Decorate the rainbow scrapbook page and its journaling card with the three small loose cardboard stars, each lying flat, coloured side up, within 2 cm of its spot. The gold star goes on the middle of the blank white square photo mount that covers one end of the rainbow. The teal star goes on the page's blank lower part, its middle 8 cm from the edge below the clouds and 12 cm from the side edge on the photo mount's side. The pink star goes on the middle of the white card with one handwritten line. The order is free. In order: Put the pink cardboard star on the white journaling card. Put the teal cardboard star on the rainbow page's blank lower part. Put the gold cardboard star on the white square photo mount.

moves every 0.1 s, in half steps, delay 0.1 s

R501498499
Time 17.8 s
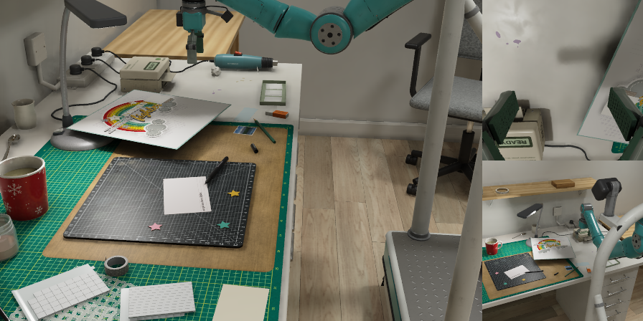C527 R469617643500600500488500401096

R498498480500508503500
R492496447500520506500
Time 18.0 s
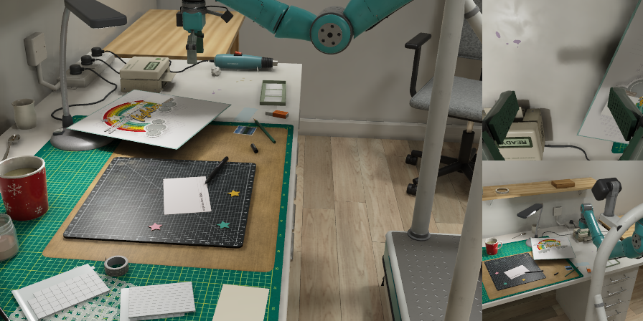C527 R469618642500600500488500401096

R487496419500530506500
R483498403498536507500
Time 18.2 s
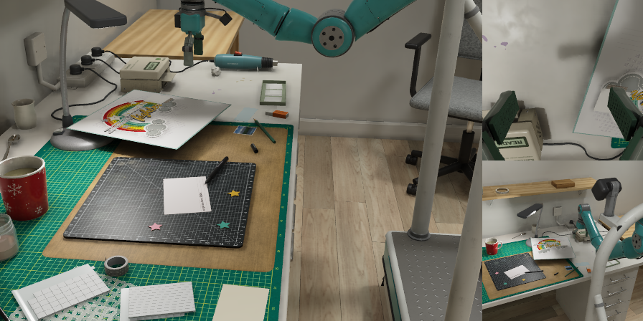C527 R467617635498600500479500402096

R482498396497538508500
R482496393494538508500
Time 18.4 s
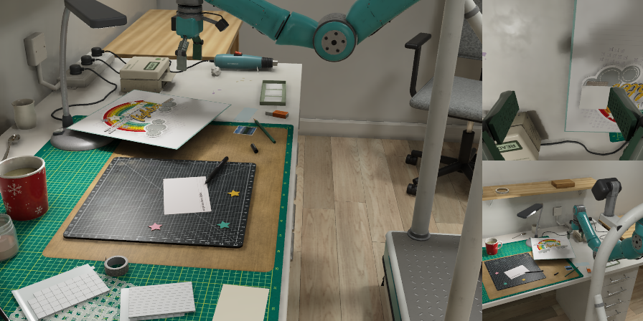C527 R465617624495600500465498406096

R482498393494536508500
R485498393493536507500
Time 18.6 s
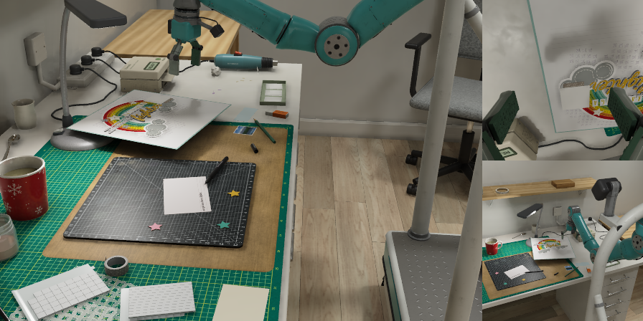C527 R463617613492600499452495412096

R486498395491538508500
R486496395491538508500
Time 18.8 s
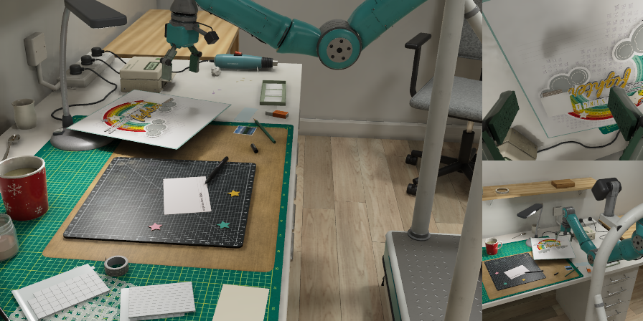C527 R461617601489599498440492420096

R489496392490536507500
R489496392489536505500
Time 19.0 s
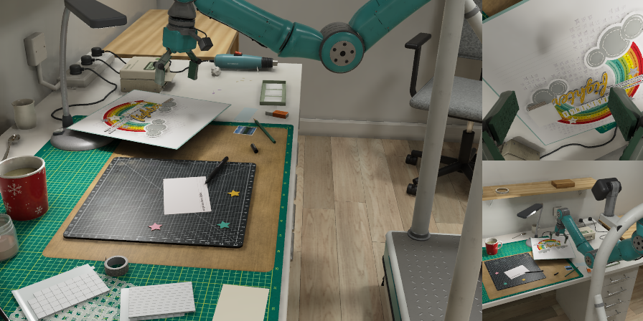C527 R459617589486599497430488430096

R491498394487536504500
R494498394486536505500
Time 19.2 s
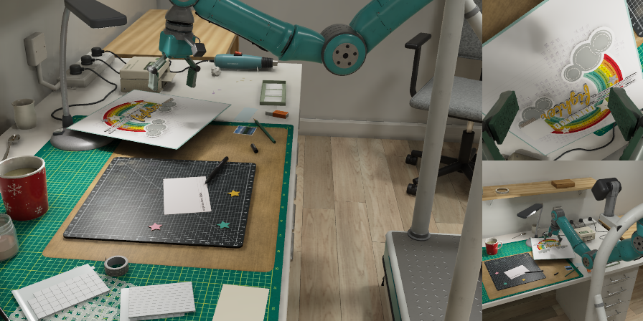C527 R458617577484599495421484441096

R496496394486536505500
R496496394484536504460
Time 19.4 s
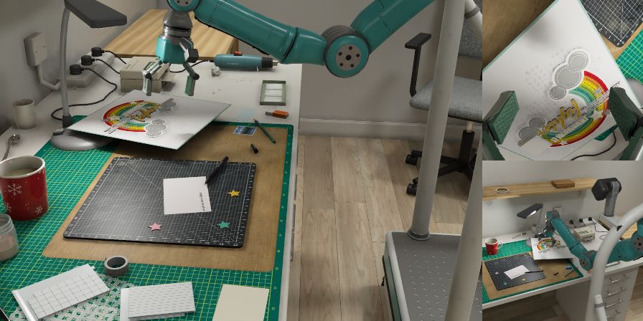C527 R457618566481598492414480453096

R498496392484536504460
R501498392484536501460
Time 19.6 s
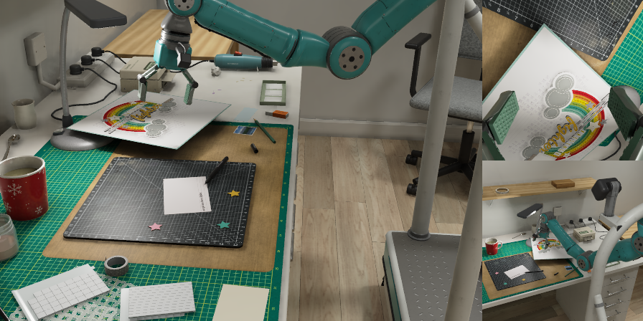C527 R457617554479597490409477467096

R502498391483536499460
R503496393482538501460
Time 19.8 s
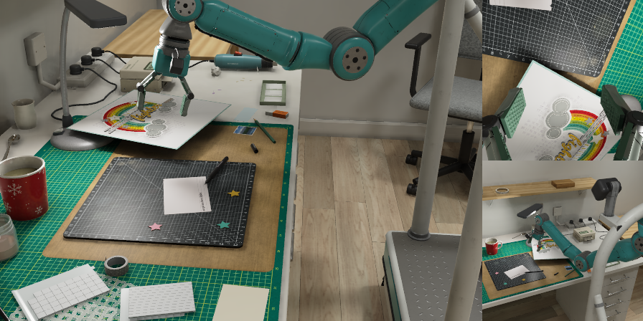C527 R456618542478597487405475481074

R506498393480538499468
R508502394479538498500
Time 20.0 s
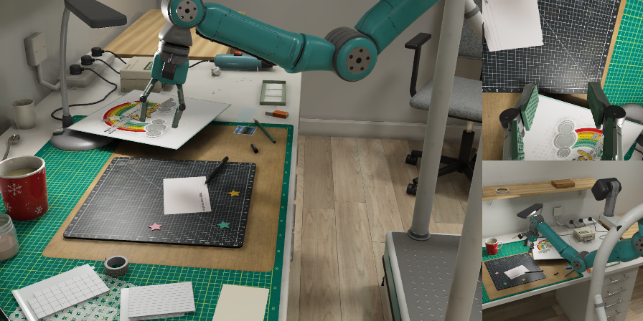C527 R457618530476596484403475497056

R509508396479538498500
R512514396480540497500
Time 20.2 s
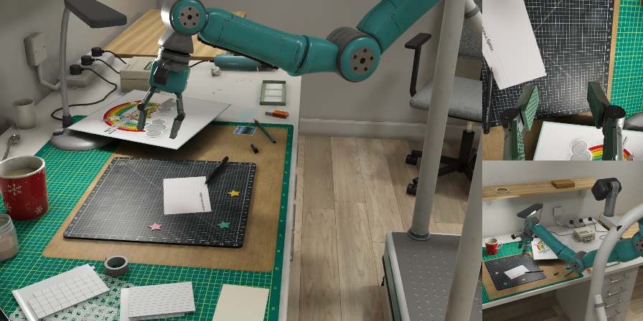C527 R457618518474595481404476513055

R516522397479540495500
R519528400476540495500
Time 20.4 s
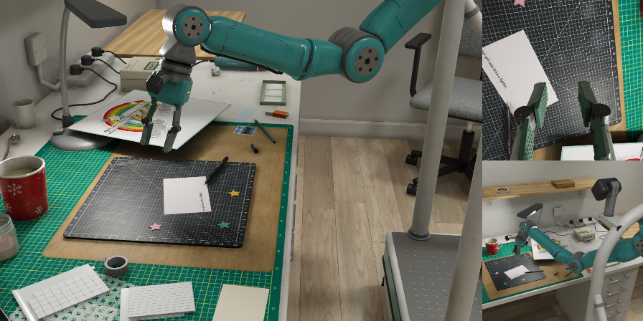C527 R459621507473594478406480529033

R519536403476540492500
R520540407475538491500
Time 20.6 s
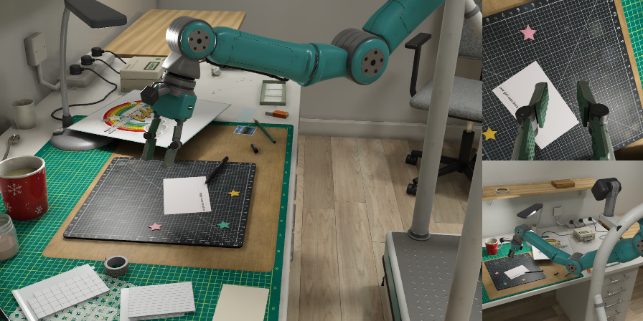C527 R460624496472592474412485544033

R520540419478536491500
R518536434482532492500
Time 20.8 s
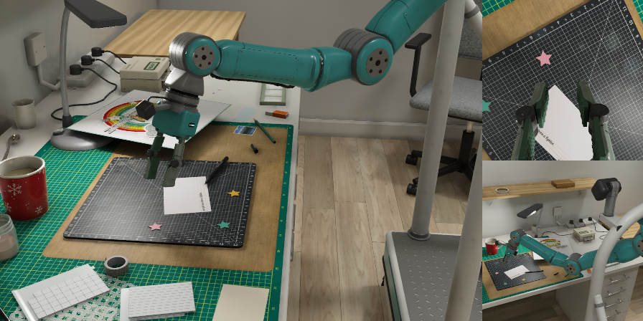C527 R462629486471591470419493558033

R513522455487520495500
R506508483
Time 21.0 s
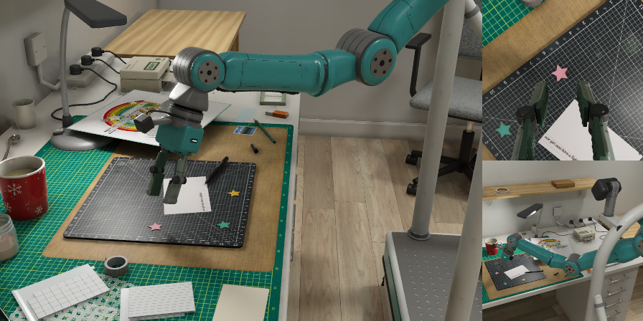C527 R464633479471590468425499566033

hold
R501496504499500501500
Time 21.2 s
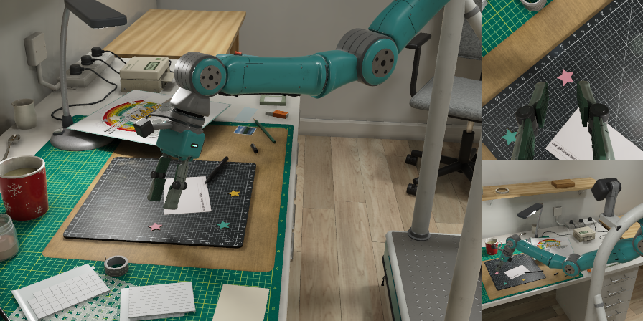C527 R464634477471590468426500567033

hold
hold
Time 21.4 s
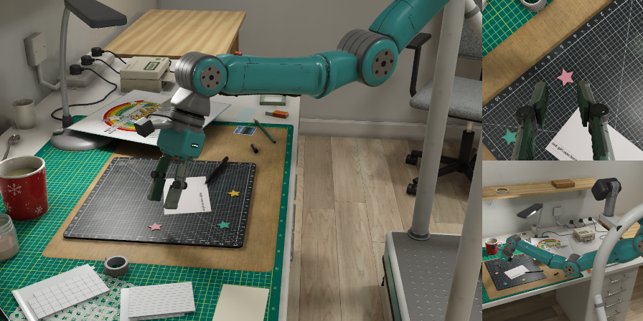C527 R464634478470590467426500568033

R493508493
R479526478
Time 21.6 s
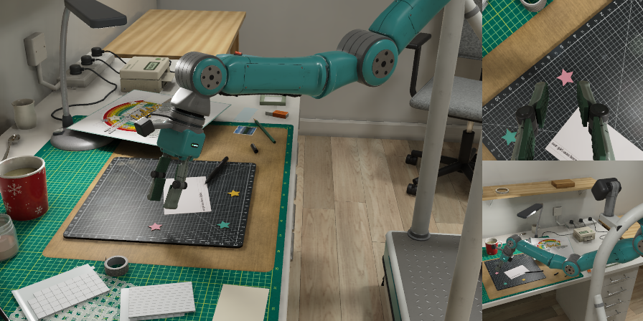C527 R464634477470590467426500568033

R475534474
R484532482
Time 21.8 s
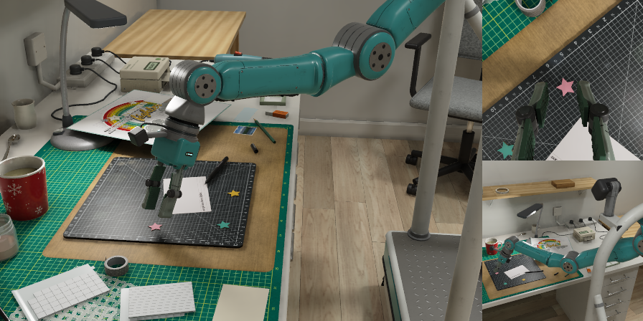C527 R461638474470590467426500568033

R492520494
R499506499
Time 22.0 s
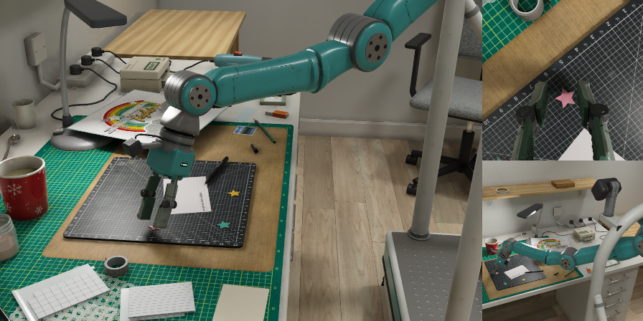C527 R460642473470590467426500568033

hold
R501496501500502500500
